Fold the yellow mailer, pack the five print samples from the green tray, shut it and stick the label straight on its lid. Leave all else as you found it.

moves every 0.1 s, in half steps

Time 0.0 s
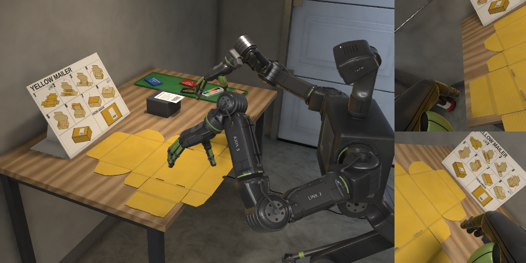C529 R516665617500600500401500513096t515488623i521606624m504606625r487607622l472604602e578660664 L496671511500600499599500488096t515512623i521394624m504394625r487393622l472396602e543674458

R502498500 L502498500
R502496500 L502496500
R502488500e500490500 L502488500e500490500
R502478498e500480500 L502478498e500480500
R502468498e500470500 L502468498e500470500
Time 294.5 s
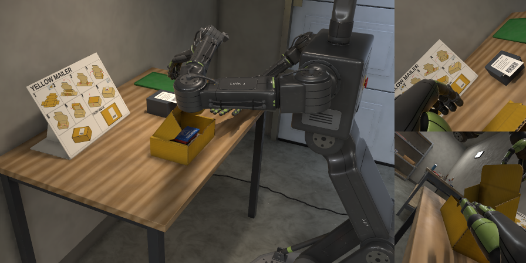C529 R532707641460580454448439440030t556604574i527643597m505653601r482645598l460622585e616634678 L488648613491599508575512435062t515492624i521415625m504415625r487414622l473412609e496620520

hold
R500500500
R500500500
hold
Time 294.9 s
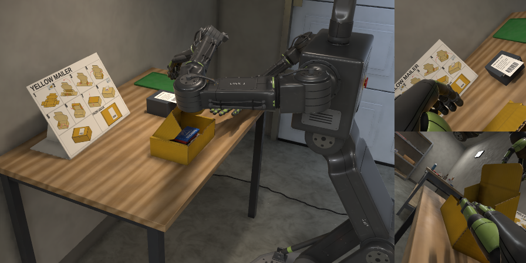C529 R532707642460580454448440440030t556604574i527643597m505653601r482645598l460622585e616635678 L488648614491599508575512435062t515492624i521415625m504415625r487414622l473412609e496620520

R500498498
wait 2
R488508493502496500500 L505500510
R475516487502494500500 L513502525
R475514477500496500500 L518506537502500502500
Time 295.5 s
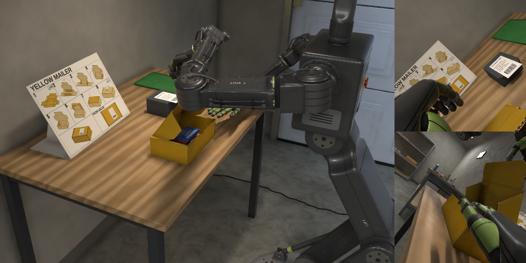C529 R529709640462580454449440438030t556604574i527643597m505653601r482645598l460622585e612637677 L490648616491599508575512435062t515492624i521415625m504415625r487414622l473412609e496620523

R481508471 L520506543
R491510478 L518504537
R499514488 L515502525
R500510496 L507500510
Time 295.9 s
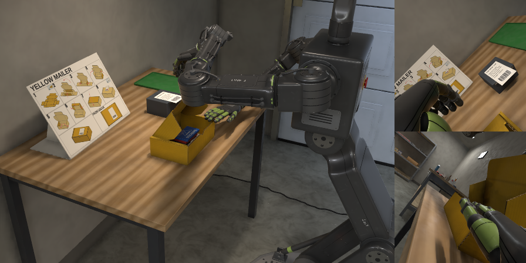C529 R526712636462580453450440438030t556604574i527643597m505653601r482645597l460622585e609639676 L493650625490599508575513435062t515492624i521415625m504415625r487414622l473412609e499620531

hold
hold
hold
Rl500499501
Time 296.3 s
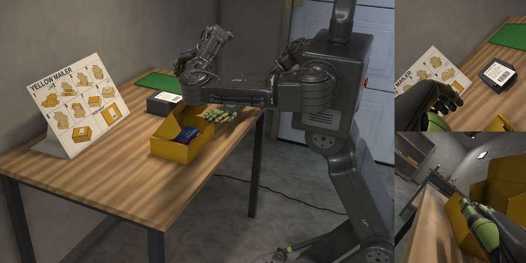C529 R526713636462580453450439438030t556604574i527643597m505653601r483646596l460622585e609640675 L493650625490599509575513435062t515492624i521415625m504415625r487414622l473412609e499620531

R502504498
R502510498l500501500
R500510496r499498502l500501500
R500508498
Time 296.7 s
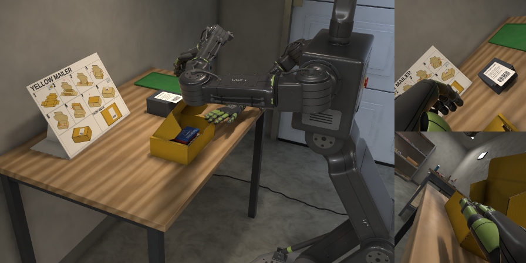C529 R526714636461579453450439438030t556604574i527643597m505654601r482648593l460623585e608641675 L493650625490599509575513435062t515492624i521415625m504415625r487414622l473412609e499620531

R502508498r499496505l500501499
Rm499500501r499495505
Rm499500501r499495506
Rm499499502l500499501
Rm499497504l500499500 L504500496
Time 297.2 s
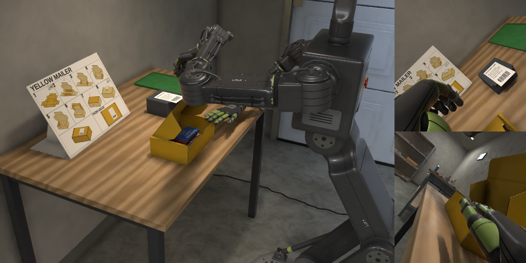C529 R526714636461579453451439438031t556604574i527643597m504656598r482648594l460624585e608641675 L493650625490599509575513435062t515492624i521415625m504415625r487414622l473412609e499620531

R502510498r500495506 L517512491502500500500
R502512498r500494507l501500500 L527526483502500502500e499514490
R502514498m500496505l501499501 L535534478e499514490
R502516498l500500501 L537538476502500502500
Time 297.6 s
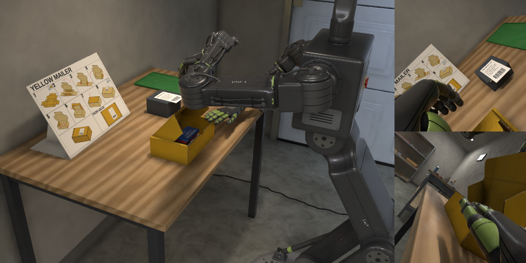C529 R526714636460578452451438439031t556604574i527643597m504656598r482647594l460623585e608642674 L498655623489599509575515435061t515491624i521415625m504415625r487414622l473412609e499623529

Rm499495506r500493508 L535540480
R504516498 L531542482502500502500
Rm499494507l501498502 L523548485504498504500
R504516498m499493508r500493509l501497502 L515556489506496506500t500502500
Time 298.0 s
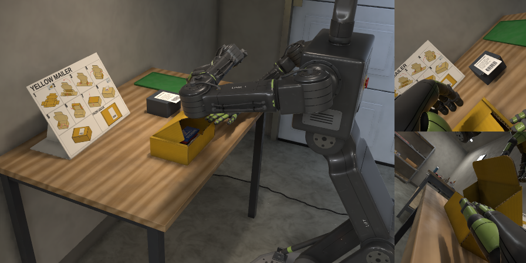C529 R526714636459578452452437439031t556604574i527643597m504656599r483647595l460623585e608642674 L505664619486598512575518436060t515490624i521415625m504415625r487414622l473412609e499629527

R504518498m499492509r499493509l501498501 L502560494506494506500
Rr499492510l501500500 L490560499506494508500t500503500
Rm499493508r499492510 L478554505506494506500e506524496
L470546504504494504500t501504500
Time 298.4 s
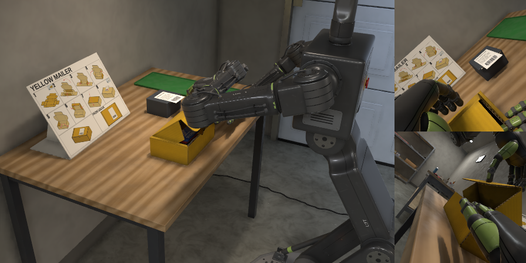C529 R526714636459577452452437439030t556604574i527643597m504654602r482648594l460623585e608643674 L504676619481597515576524440063t514493624i521415625m504415625r487414622l473412609e501636526

Rm500493507 L464534500
Rr499491510 L466526496502496502500t500499500
R504520500r500490511 L476514497
Lt498496501
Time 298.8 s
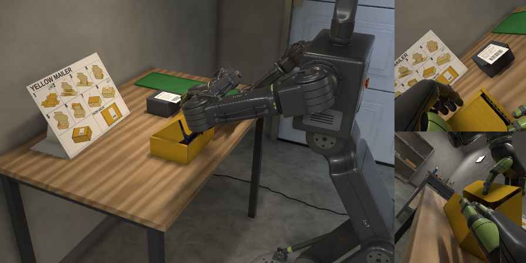C529 R525714636459577452453437439029t556604574i527643597m504651604r482648593l461622586e608642674 L499681619480597515577525442066t517496624i521415625m504415625r487414622l473412609e501639525

Rm500496504r500488512l500501499 L494500498500500502500t497495501
R506522498m500497503r500488512 Lt497494501
R506520498m500498503r500487513 Lt497493500
Rr500487513l499500500 Lt496493500
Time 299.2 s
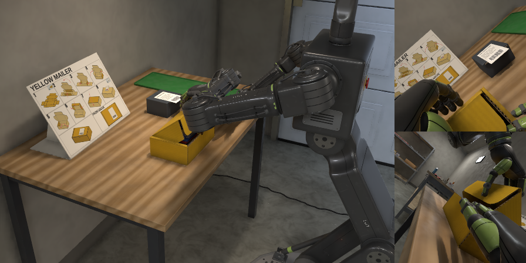C529 R525713636458577452453436439028t556604574i527643597m504650605r482647595l460623585e608642674 L499681619480597515577525442064t517494625i521415625m504415625r487414622l473412609e501639525

Rm500499502r500488511
Rr500490509 Lt496494500
R506520498
Rm499496504r500491507l501500500 Lt498496500i500502500m500501500r500507500l500506500
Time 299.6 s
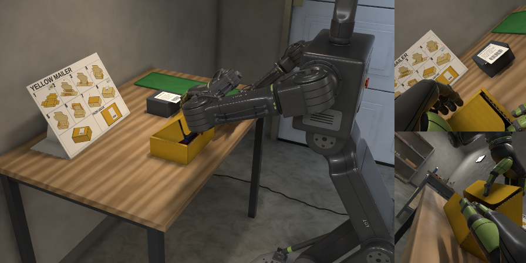C529 R526714636459578452452437439030t556604574i527643597m505654601r482644597l459623585e608642674 L499681619480597515577525442062t516492625i521415625m504415625r487414622l473412609e501639525

R504518500r500491508 Lt499493500i500504500m500502500
R504516500r500492507 Lt500494500
R506506498l501499501
R508496498r500492508 Lt499497500i500502500
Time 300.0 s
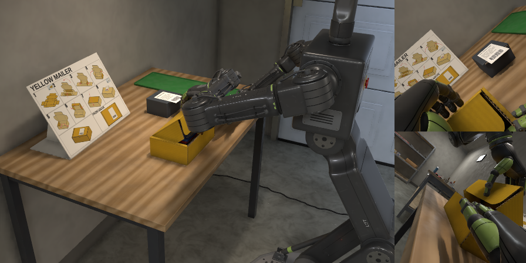C529 R526714636460578452452438439030t556604574i527643597m504653602r482643598l460623585e608642675 L498681619480597515577525442060t516491625i521416625m504417625r487421622l473419609e501639525

R508488498r501494507 Lt498498500i500501500m500499500
R508486500r501495506 Lt498499500
R510488507m500500499r501495506 Lt498499500i500499500
R513492515m500503497r501496504 Lt498500500
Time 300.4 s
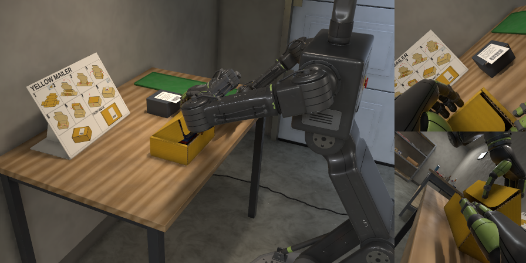C529 R527711637462580453450439438028t556604574i527643597m504650606r482639603l461622585e610639676 L498681619480597515577525442061t516493625i521416625m504416625r487421622l473419609e501639525

R517494521r501497503l499500500 L496498498
R522496531m501502498r501498502 Lt499498500
R530498546r500499502 Lt499494500i500502500m500501500
R535498552r500500501 Lt499492500i500503500
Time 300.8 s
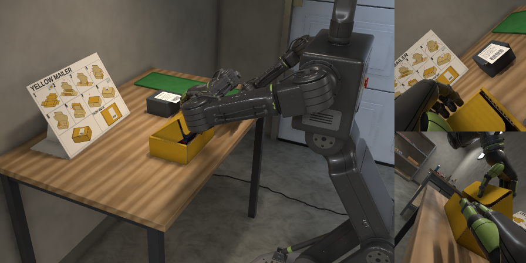C529 R532711644462580454450440438029t556604574i527643597m504653603r483638604l460623585e614637677 L498681619480597515577525442063t516494625i521415625m504416625r487421622l473419609e501639525

R532494544r499506495
R524494531r499506494 Li500505500m500501500l500501500
R513496517 Lt500494500i500504500
Lt500496500i500503500
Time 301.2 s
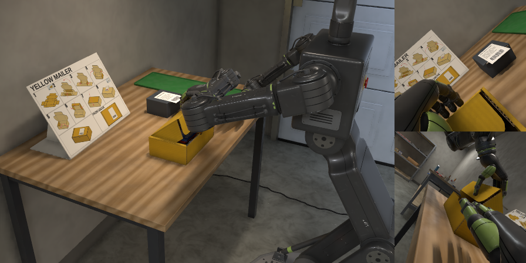C529 R537710652462580453450440438030t556604574i527643597m505653602r482644599l460622585e617636678 L498681619479597515577526442061t516493625i521416625m504417625r487421622l473419609e501638524

Rr500500499 Lt500497500i500502500
Lt500498500
Rr500502497 L500500496t500498500i500501500m500499500
Rr500503496 L500512492504500506500t500498500
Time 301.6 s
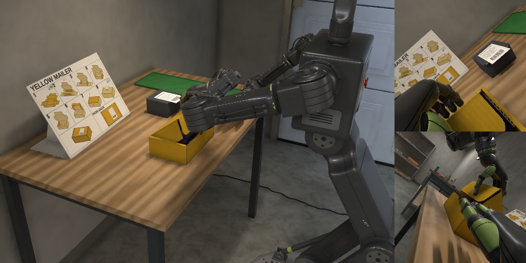C529 R537710652462580453450440438030t556604574i527643597m505653602r483642602l460622585e617636678 L498681619479597515577526442062t516493625i521416625m504417625r487421622l473419609e501638524

L503524488507500510500
L503530486509500511500
L503532486509498511500t498496500i500503500m500501500
L507530488506498508500t498494500i500504500
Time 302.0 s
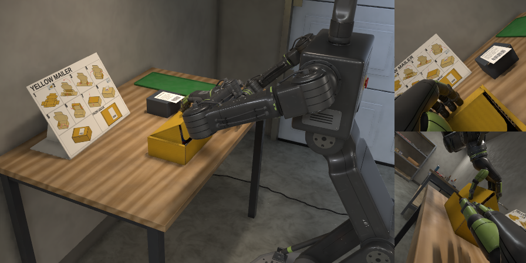C529 R537710652462580453450440438030t556604574i527643597m505653602r483642601l460622585e617636678 L498686618472593522575536444064t517494625i521415625m504416625r487420622l473419609e503644521

L507528490502500504500t498492500i500505500m500502500
L504518492r500501500
L500510494500500500500
Lt500495500i499503500r500501499
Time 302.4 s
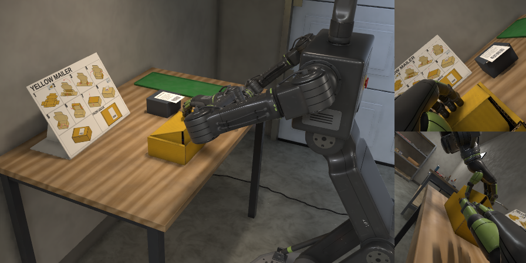C529 R537710652462580453450440438030t556604574i527643597m505653602r483642601l460622585e617636678 L499689617469592524574539444062t516493625i521416625m504416625r487421622l473419609e504646521

Lt500496500i499502500
R500498498 L498504494496498498500t500498500m500501500r500501500
L499502488491498489500t500499500i500501500r500500501e494486502
L499498480487496481500t500501500i500499500m500499500r500498501l500499500e490478497
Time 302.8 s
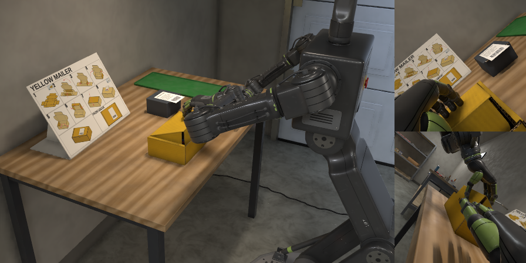C529 R537710652462580453450440438030t556604574i527643597m505653602r483642601l460622585e617636678 L500689616472594521575535444064t516494625i521415625m504415625r487421622l473419609e503645521

L497494474483496477500t499503500i500497500m500497500r500496500l500496500
L499494474481498475500t499505500i500494500m500494500r500493500
L501496476481498473500i500491500m500492500r500486499l500488498
L505500480481498473500i500493500m500494500r500489500
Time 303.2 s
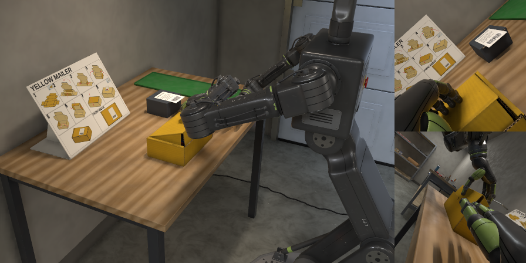C529 R537710652462580453450440438030t556604574i527643597m505653602r483642601l460622585e617636678 L500688611488599509581515443077t515499625i521407625m504406625r487412622l473413609e501641519

L509506486479498475500t500502500i500496500
L513512491481500475500l500497499
L512520493485500479500m499504501
L512524493491500485500i500502501m499506501
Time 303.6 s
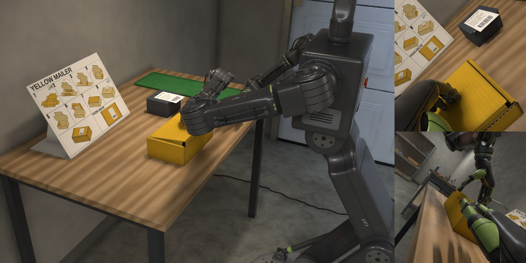C529 R537710652462580453450440438030t556604574i527643597m505653602r483642601l460622585e617636678 L502690609505600496582494443084t515501625i521403625m504400625r487405622l473405607e501639522

L510514493494500492500i500503500m499507501
Lm500507501
hold
Lm500505500
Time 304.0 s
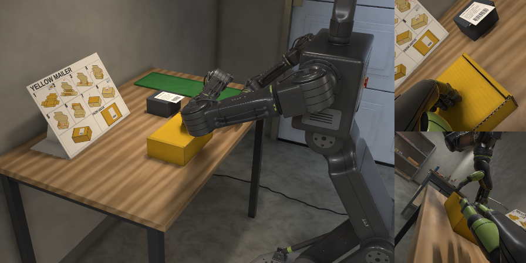C529 R537710652462580453450440438030t556604574i527643597m505653602r483642601l460622585e617636678 L503692609508599494581490443080t515501625i521406625m503406626r487405622l473404607e501640522

L502502498
L502504498m501503500
L502506498
hold
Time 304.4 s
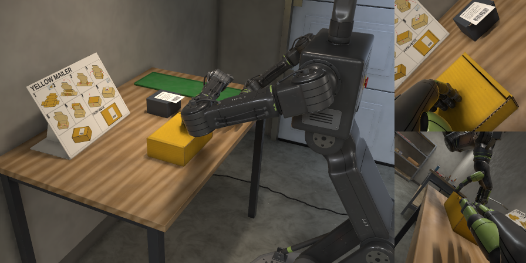C529 R537710652462580453450440438030t556604574i527643597m505653602r483642601l460622585e617636678 L503692609508600494582490443079t515501625i521406625m504408625r487405622l473404607e501640522

L504508496m501500501
hold
hold
R498484494498508500500 L502480496t500494500i500509501m500508501r500506500l500506502
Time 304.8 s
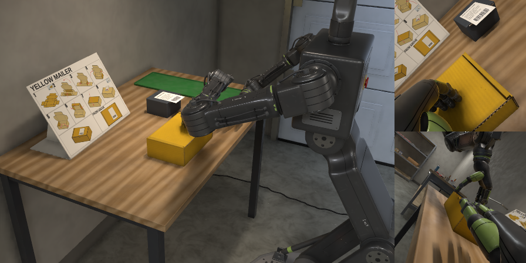C529 R537710652461580454449440438030t556604574i527643597m505653602r483642601l460622585e617636678 L503692608508600494582490443078t515501625i521406625m504408625r487406622l473405607e502641522

R497466490498514502500 L500456494500506498500t500489500i500514501m500513501r500511500l500511502
R495454488496520504500 L488450491502518500500t500489500i500512500m500512500r500511500
R493450488496524506500r500499500 L481464485504530500500t500490500i500510500m500513500r500511500l499513500
R490456491496524506500r499503496 L477474485504536500500t500490500i500511500m500511500r500512500l499513500
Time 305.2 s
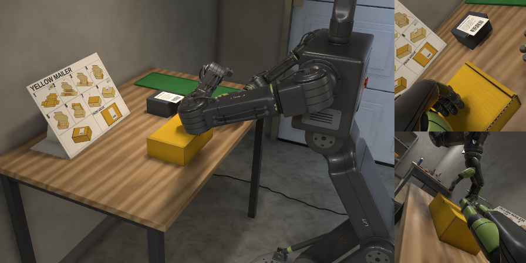C529 R535700650452577458442436449030t556604574i527643597m505653602r483640603l460622585e625632679 L500684607507600494571491430049t515488625i521422626m504425626r487420622l472420609e499636518

R486460497496524506500 L475482483504536502500t500490500i500511500m500506500r500512500l500507500
R484466503496526506500 L475484485506536502500t500490500i500507500m500504500r500506500l500505500
R484470507498526508500 L475484485506536502500t500499499i500503499m500502499r500504500e490478463
R483472509498526508500r500503496 L475484483504536502500t500494499i500505499m500504499e492480468
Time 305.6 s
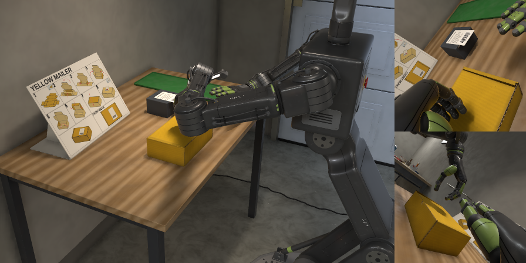C529 R531694652441574466436432463030t556604574i527643597m505653602r482642601l460622585e632630679 L494681604504600496549494413033t515479624i521431625m504431625r487429622l472427609e497633509

R482470507498524506500e514498499 L475484483504536502500t500498500i500501500m500501500e496488470
R481470509498524506500e512498499 L477482483506536500500t500492499i500503500m500502500
R481472509498526508500e512504497 L477484483506536500500t500499500i500498500m500499500
R481474509498526508500e514510495 L475486483504536502500i500498500m500499500
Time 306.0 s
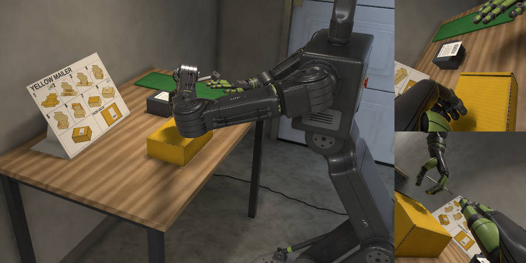C529 R526687655432570477434428477030t556604574i527643597m505653602r483642601l460622585e635630678 L488678600502600498524498403026t516474624i521433625m504432625r487430622l472428609e496630502

R481472509498524506500 L475484483504536502500
R484476507498522506500 L479484485504532502500
R488480503500518504500 L483488487504526502500
R494488500 L490492491502516502500
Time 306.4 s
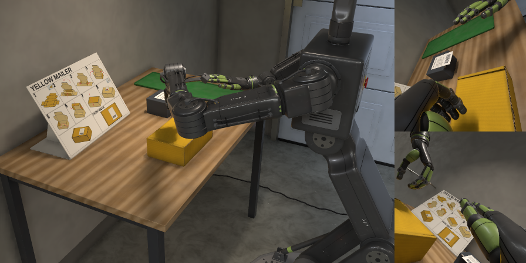C529 R523683657428568486434426488030t556604574i527643597m505653602r483642601l460622585e638633677 L484675598500600500502500400029t515475624i521431625m504431625r487430622l472428609e496629500

R498494498500502502500
hold
R502498498
hold
Rt510492505i500495505m500498502
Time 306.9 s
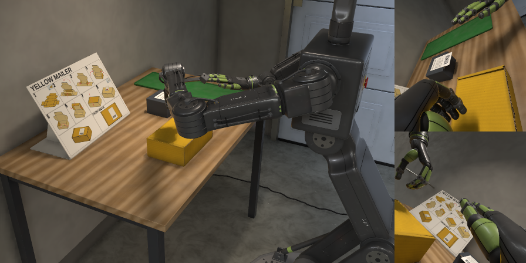C529 R523683657427567486434426488030t556604574i527643597m505653602r483642601l460622585e638633677 L484675598500600500501500400029t515475624i521431625m504431625r487430622l472428609e496629500

Rt523467521i499486514m500487511r501478515l501492507
Rt514438538i498472522m501471519r504429516l506462519
Rt480415545i498471520m502465519r507403483l515427503
Rt441414530i498480512m501468512r506427452l516428470
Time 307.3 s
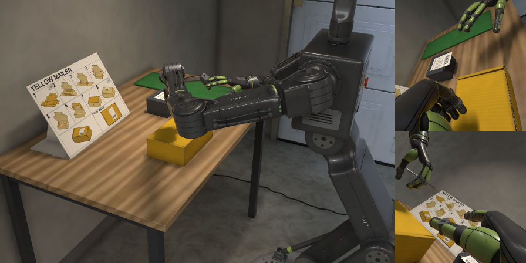C529 R523683657427567486434426488061t572546612i525618619m506626621r486570616l472582603e638633677 L484675598500600500501500400029t515475624i521431625m504431625r487430622l472428609e496629500

Rt450444512i499488505m501481504r504470450l506457458
Rt467471499m500491501l505489473
Rt488490497i500497501l504500490
R498496498500502500500t493505500i500494501m500493500l502501496
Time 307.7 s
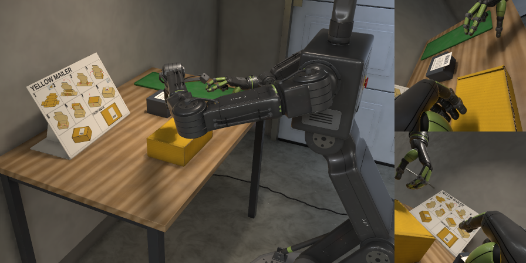C529 R523683657427567486434426488096t518489624i523603625m506607625r490540567l477538563e638633677 L484675598500600500501500400029t515475624i521431625m504431625r487430622l472428609e496629500

R482496505500512502500t497515501i500490500m500488500l502501497
R465494512502524504500t498515501m500488500
R457494516502530506500t499511500i500495498m500488500
R455494518502532506500t500510500i500493499m500488500e471542488
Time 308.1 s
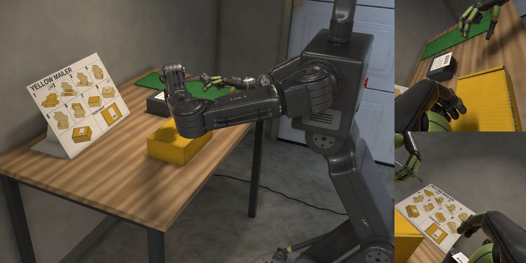C529 R516682660424565497435424498072t515505625i523592626m506593625r490540566l479539560e636640675 L484675598500600500501500400029t515475624i521431625m504431625r487430622l472428609e496629500

R451492519502534506500t500513500i500489500m500488500e460536492
R451492519502534506500t500512500i500488500m500488500
R451496519502534506500t500503500i500488500m500490500
R453494520502534506500t500502500i500498500m500498500r500500499l500500499
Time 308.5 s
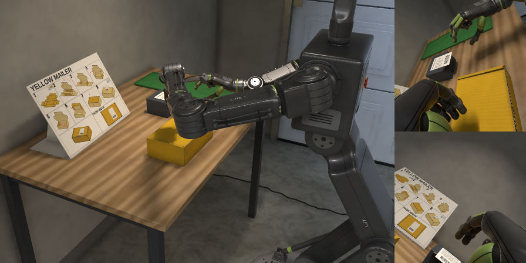C529 R505681666423561517440421514046t515517625i523578625m506578625r490540566l479539560e627648673 L484675598500600500501500400029t515475624i521431625m504431625r487430622l472428609e496629500

R457494516502530504500t500502500i500496500m500497500r499500500l500499500
R465494512502524504500t500504499l500500499
R480494507502514502500t501510498i500493499m500493499r500501498l500500498
Rt500503500i500499500m500499500r501500500l501500500
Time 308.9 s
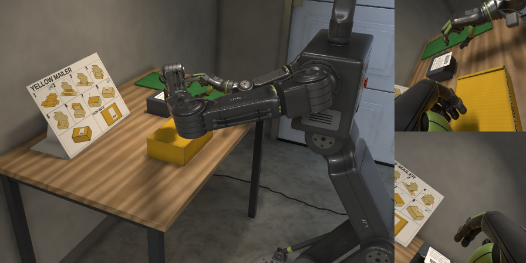C529 R498681670426559531445420523037t515521624i523574625m506574625r490540566l478539559e618653670 L483675598500600500501500400029t515475624i521431625m504431625r487430622l472428609e496629500

Rt500498500r500500501
Rl500500501
Rt500497500
hold
hold
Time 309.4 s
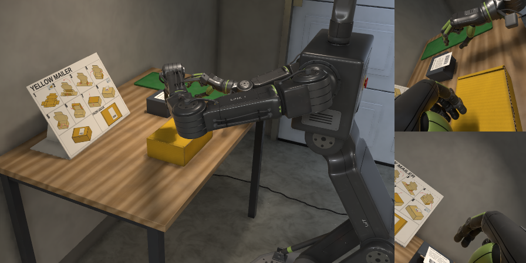C529 R498681670426559531445420523040t515520624i523574625m506574625r490540566l478539559e618653670 L483675598500600500501500400029t515475624i521431625m504431625r487430622l472428609e496629500

R500496498
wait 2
R502496498
hold
R496508502502502504500t500503500i500499500m500499500r500500499
R488530507503502510500t500508499i500496499m500496499r500500498l501500499
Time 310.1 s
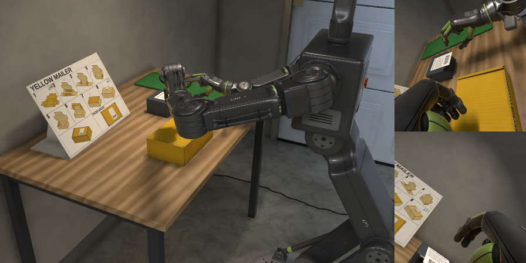C529 R497682671425557532448418523038t515521624i523574625m506574625r490540566l478539559e617654670 L484675598500600500501500400029t515475624i521431625m504431625r487430622l472428609e496629500

R479548513505500512500t500503500i500498500m500498500r500500499l501500500
R475556515507498514500t500507499i500496499m500496499r500500498l501500499
R473548515505500512500t500496501i500501501m500501501r500500501l500500501
R473534513504500508500
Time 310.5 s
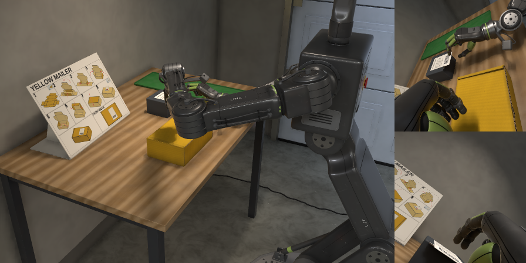C529 R490693675420549534455413519032t515525624i523572625m506571625r490540565l479539559e611662663 L483675598500600500501500400029t515475624i521431625m504431625r487430622l472428609e496629500

R471516515
R471506515500500502500t500498500
R471500515
R473500515
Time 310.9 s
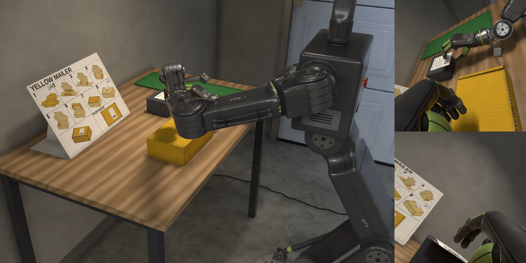C529 R484695678419547534457412519036t515521624i523573626m506572626r490540566l478539560e604663660 L484675598500600500501500400029t515475624i521431625m504431625r487430622l472428609e496629500

R479498511
R492498504
hold
hold
hold
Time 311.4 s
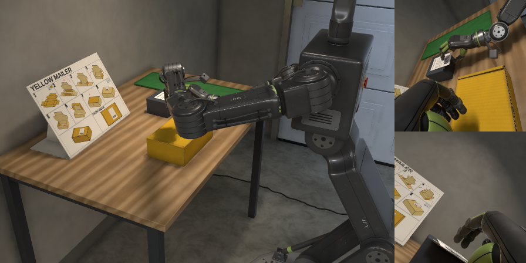C529 R482695679419547534457412519037t515521624i523573626m506572626r490540566l478539560e601663659 L484675598500600500501500400029t515475624i521431625m504431625r487430622l472428609e496629500

hold
Rt500505500i500493500m500494500
hold
Rt500505500i500493499m500494499
Rt500504500i500493499m500494499
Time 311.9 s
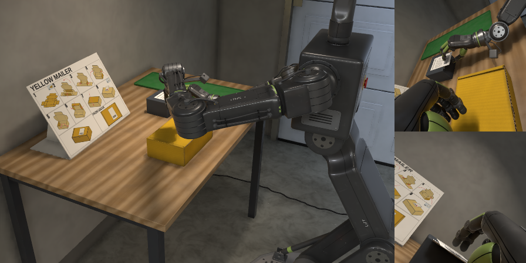C529 R482695679419547534457412519024t515526624i523565625m506566625r490540566l478539560e601663659 L483675598500600500501500400029t515475624i521431625m504431625r487430622l472428609e496629500

Rt500504500i500494500m500495500
Rt500504500m500496500
Rt500504500i500495500m500495500
Rt500504500i500494500m500495500
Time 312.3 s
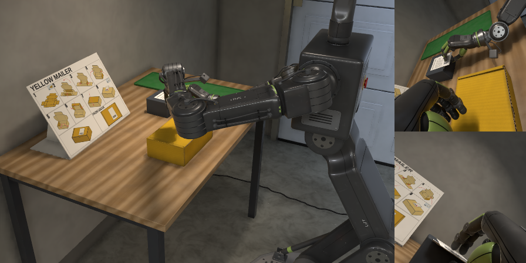C529 R482695679419547534457412519013t515531624i524558626m506560625r490540566l478539560e601663659 L483675598500600500501500400029t515475624i521431625m504431625r487430622l472428609e496629500

Rt500505500i500494500m500495500
Rt500505500i500494500m500495500
Rt500505500m500495500
Rt500505500i500499499m500495500
